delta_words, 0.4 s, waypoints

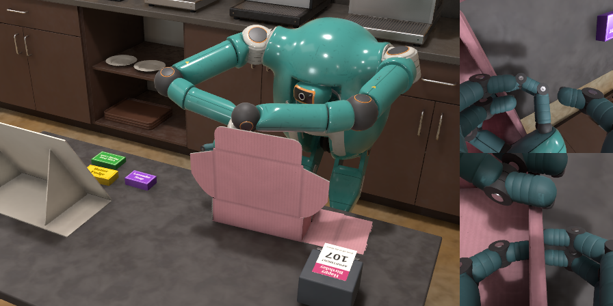R 3 887 1364, -25 71 -66, -93 0 36, 7, tips 0 -12 127, 12 12 129, -12 12 129. L -34 816 1367, -35 89 29, -67 -45 59, 39, tips 0 29 129, 12 -27 130, -12 -27 130. Base. Camera 910, 1 48 88, 100 -1 0

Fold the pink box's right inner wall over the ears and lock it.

R down 4 near 1 tipaway 0 close 7t500504499i500497500m500496498 L right 1 down 14 near 1 tipaway 0 open 1t500500500i500499501m500499501 B500500500
